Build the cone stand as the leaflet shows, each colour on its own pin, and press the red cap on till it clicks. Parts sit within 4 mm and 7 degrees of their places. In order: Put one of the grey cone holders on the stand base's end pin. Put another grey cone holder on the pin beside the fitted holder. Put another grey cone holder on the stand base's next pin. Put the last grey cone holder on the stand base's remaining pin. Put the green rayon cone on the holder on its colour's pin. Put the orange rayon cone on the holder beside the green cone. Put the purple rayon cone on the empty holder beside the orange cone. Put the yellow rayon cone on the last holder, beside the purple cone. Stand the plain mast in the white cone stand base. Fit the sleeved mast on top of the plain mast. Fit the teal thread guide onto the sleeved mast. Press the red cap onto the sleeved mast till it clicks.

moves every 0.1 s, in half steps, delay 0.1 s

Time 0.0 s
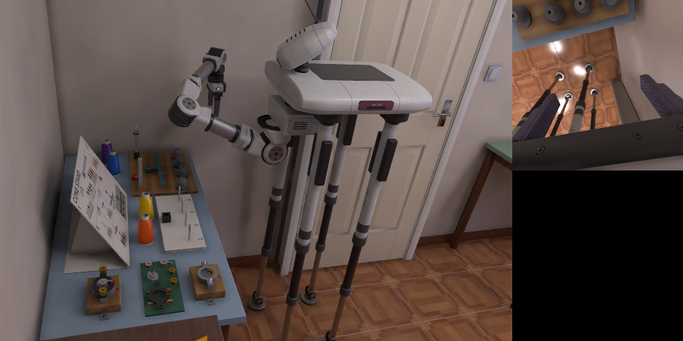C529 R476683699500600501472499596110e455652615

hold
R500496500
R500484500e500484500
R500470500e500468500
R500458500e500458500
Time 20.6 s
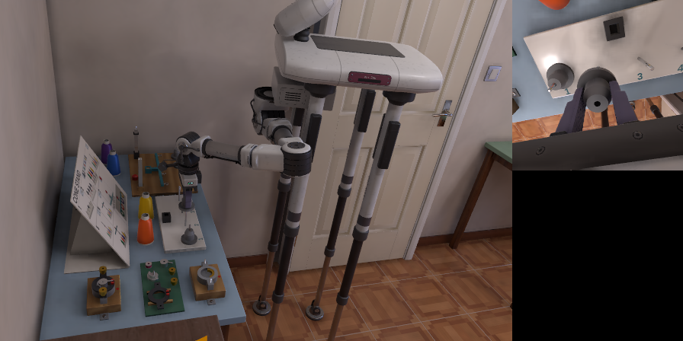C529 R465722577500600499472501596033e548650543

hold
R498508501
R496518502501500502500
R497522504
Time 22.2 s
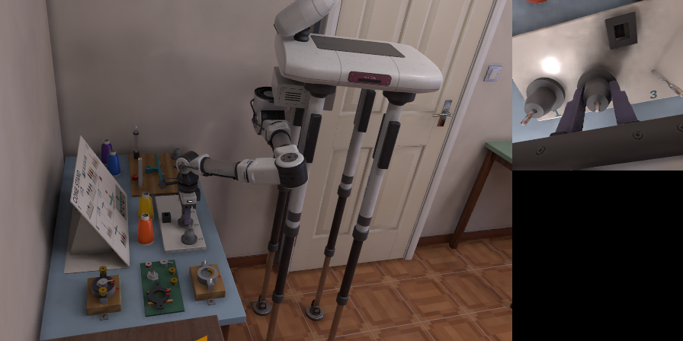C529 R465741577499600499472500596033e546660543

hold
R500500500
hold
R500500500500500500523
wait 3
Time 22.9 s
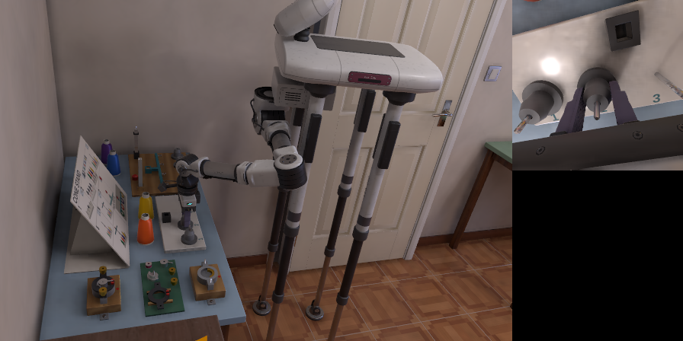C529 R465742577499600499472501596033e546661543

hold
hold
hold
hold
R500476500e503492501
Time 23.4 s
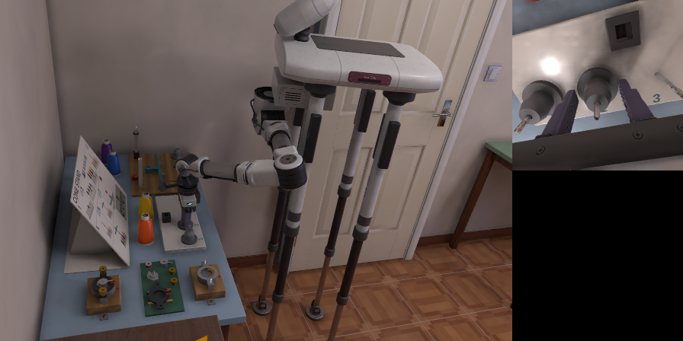C529 R465742577499600499472501596056e546661543

R500448500e506480499
R500420504
R497404517
R492404539
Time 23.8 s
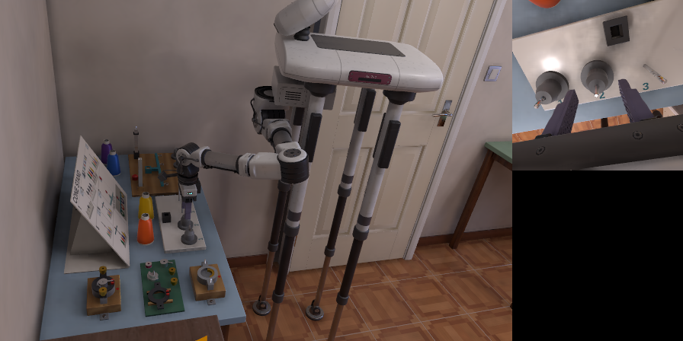C529 R465730578499600499472501596056e547656543

R487416561
R482440584
R481464600
R477484606
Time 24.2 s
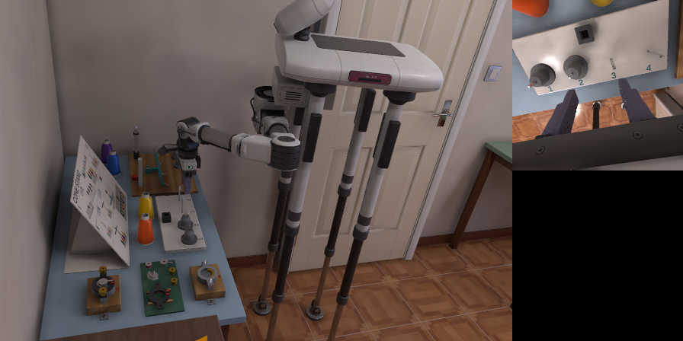C529 R462714593499600499472501596056e539646543

R478496608
R479500610
R479502610
R477502609
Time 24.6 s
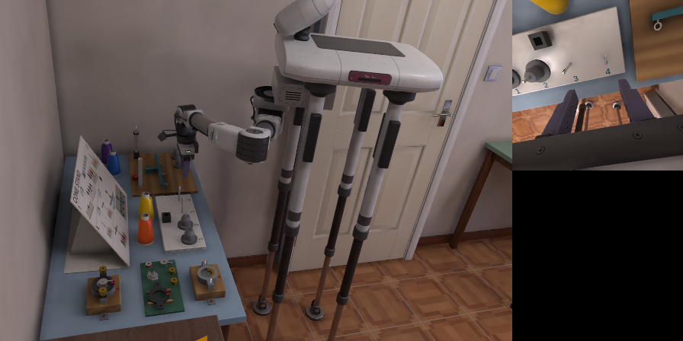C529 R457712616499600499472501596056e515643544

R477500609
R478500608
R479500610
R479500610
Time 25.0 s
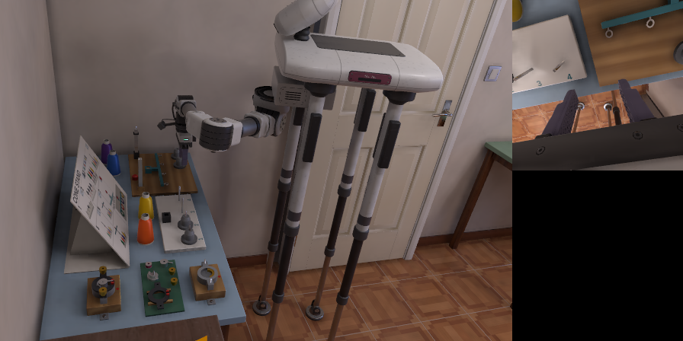C529 R453713640500600499472501596056e488642554

R478500608
R478500608
R478502608
R478510608
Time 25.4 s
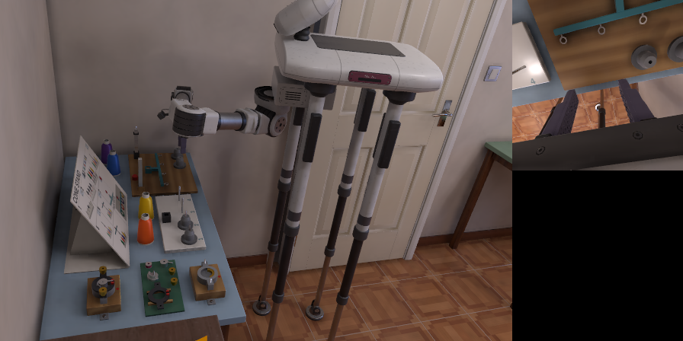C529 R448713664500600499472501596056e465642573

R480522603502500499500
R484550583
R488572559
R493572532
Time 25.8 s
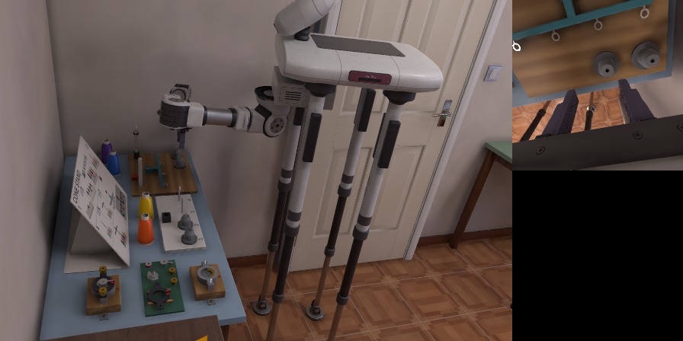C529 R444720684501600500472501596056e451645593

R498554510e492536515
R500528500
hold
R500500500
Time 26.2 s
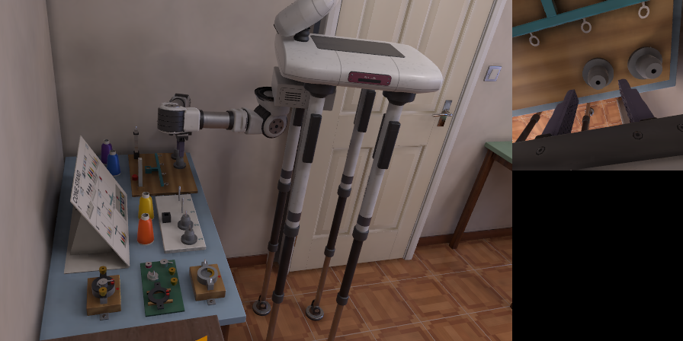C529 R444730686500600500472500596056e448652598

hold
R500504500
R500516500
R500532500
R500546500
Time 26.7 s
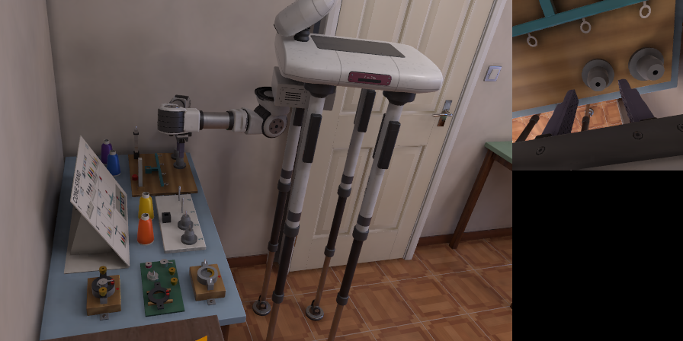C529 R444732686500600500472500596056e448653598

R500552500
R500546500
R498532501501500502500
R500516500
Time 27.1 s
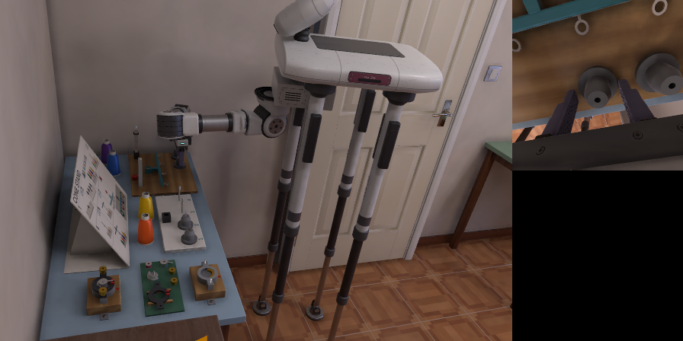C529 R444742687500600500472500596056e447658599

R500506500
hold
R500500500500500500460
R500500500500500500460
R500500500500500500460
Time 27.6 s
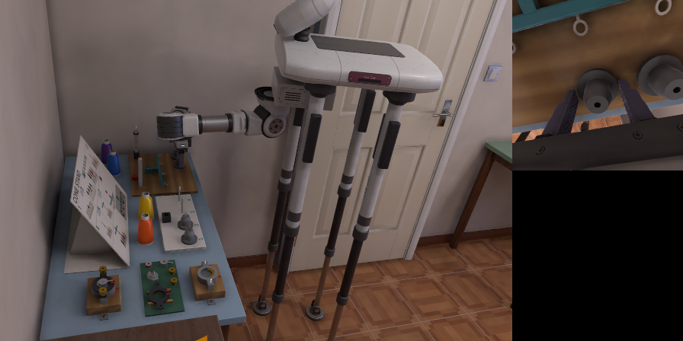C529 R444744687500600500472499596056e447660599

R500500500500500500460
R500498500500500500463
hold
R500500500
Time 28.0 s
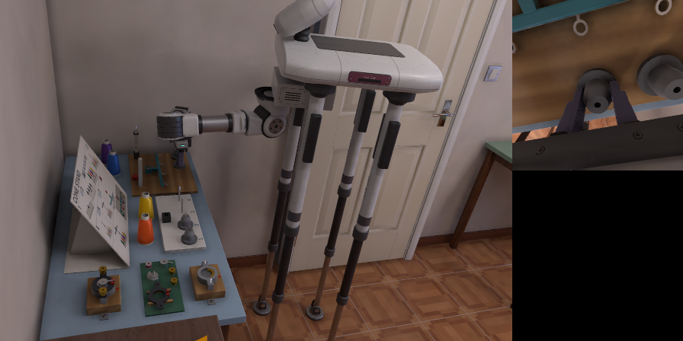C529 R444744687500600500472499596033e447660599

hold
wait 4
R501476497
R501450493
R505434469
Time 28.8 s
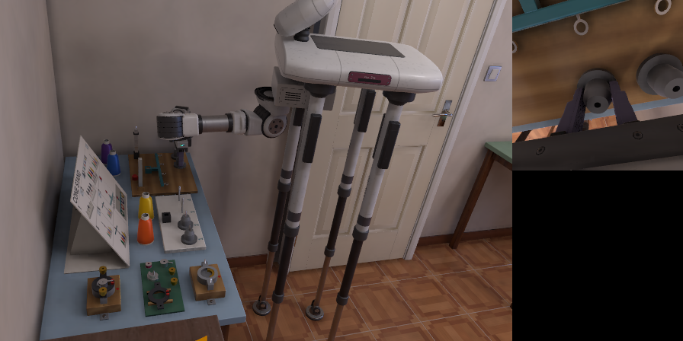C529 R444740686499600501472499596033e447656598

R509432440
R515448415
R519470400e560478407
R520482393e572482404
